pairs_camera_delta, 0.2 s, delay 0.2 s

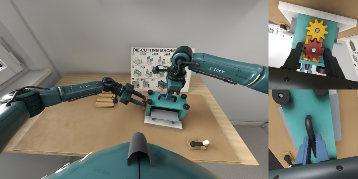R 169 33 500, 0 71 70, 18 -69 70, 11. L 46 61 559, 89 42 19, 18 -70 69, 43. Base. Camera 540, 0 -71 -71

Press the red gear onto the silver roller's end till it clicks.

R: position x=-2 y=+1 z=+1 rotation rx=+0.0 ry=-0.3 rz=+0.2 grip=-11 | L: position x=+9 y=+1 z=-1 rotation rx=+0.0 ry=+0.0 rz=-0.1 grip=-10 | base forward=+0 left=+0 turn_left=+0.0
